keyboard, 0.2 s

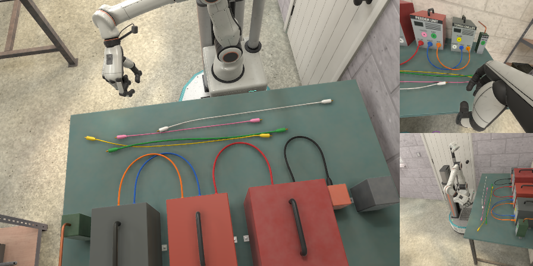R -350 1079 686, 36 92 -14, -31 -3 -95, 18, tips 24 38 155, 24 95 157, 9 62 105, -14 57 94, -31 56 85. Base. Camera 2021, -7 92 40, 100 7 0

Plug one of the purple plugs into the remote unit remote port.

> a9 f5 w46 q7
